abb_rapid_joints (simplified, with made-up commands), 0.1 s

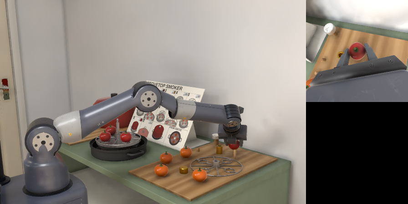R joints 25 77 24 44 59 105, 802 -201 63, 60 38 -71, 54 -84 0, 48. Torso joints 512. Base. Camera -413 -1142 562, 62 75 -20, 77 -64 -3
MoveAbsJ [25.2,77.1,24.4,44.2,59.2,105.1], v10, fine, tool0;
g_MoveTo 47.7;
Set_torso [512.2];
Set_base [0.0,0.0,0.0];

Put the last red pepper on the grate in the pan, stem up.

MoveAbsJ [25.2,75.9,19.5,42.7,69.1,103.7], v300, fine, tool0;
g_MoveTo 44.9;
Set_base [0.0,-0.2,0.0];
